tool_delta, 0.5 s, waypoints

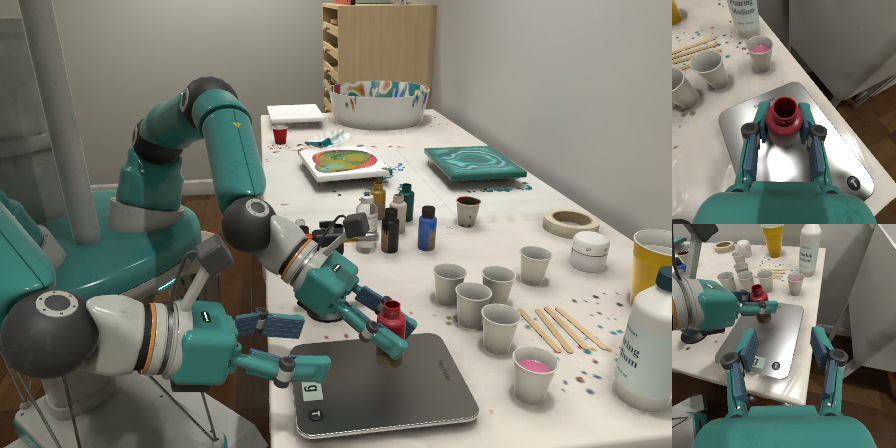R -35 335 441, 86 34 37, 39 0 -92, 64. L 75 389 535, 80 50 -32, -37 0 -93, 33. Camera 473, 0 41 91, 100 1 0

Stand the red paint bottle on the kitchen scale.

R500500500 L484501509500500500499
